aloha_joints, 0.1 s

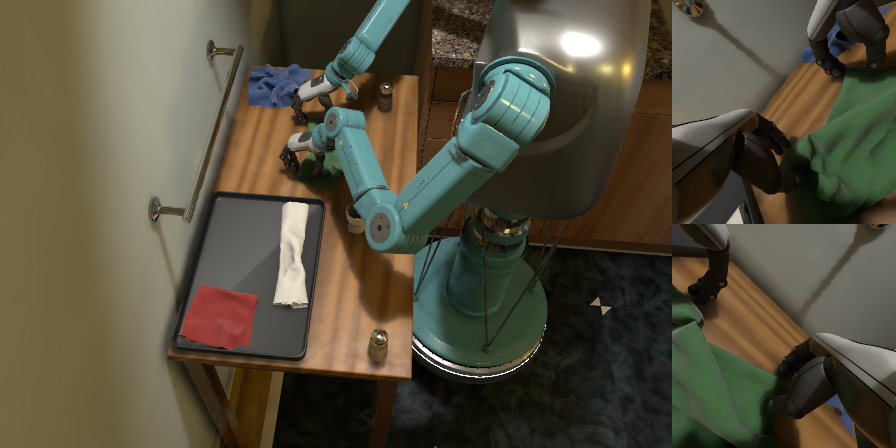R joints 76 23 -107 87 28 -52 82, 529 -66 25, 0 0 -100, 98 22 0, 39, tips 15 20 124, 21 73 125, 4 74 125. L joints 31 22 -52 101 4 -75 53, 485 103 29, 1 0 -100, -100 4 0, 40, tips 15 -19 125, 21 -74 125, 4 -74 125. Torso joints 305. Base. Camera 83 983 1107, 20 -56 -81, -94 -34 0
[0.549, 0.393, -0.911, 1.767, 0.062, -1.301, 0.919, 0.41, 0.015, -0.019, 0.125, 0.021, -0.074, 0.125, 0.004, -0.074, 0.125, 1.320, 0.393, -1.874, 1.524, 0.489, -0.912, 1.434, 0.40, 0.015, 0.020, 0.124, 0.021, 0.073, 0.125, 0.004, 0.074, 0.125, 0.305, 0.000, 0.000, 0.000]

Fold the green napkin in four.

[0.541, 0.389, -0.915, 1.744, 0.052, -1.275, 0.923, 0.41, 0.015, -0.019, 0.125, 0.021, -0.074, 0.125, 0.004, -0.074, 0.125, 1.302, 0.385, -1.874, 1.500, 0.472, -0.898, 1.438, 0.41, 0.015, 0.020, 0.124, 0.021, 0.073, 0.125, 0.004, 0.073, 0.125, 0.305, 0.000, 0.000, 0.000]
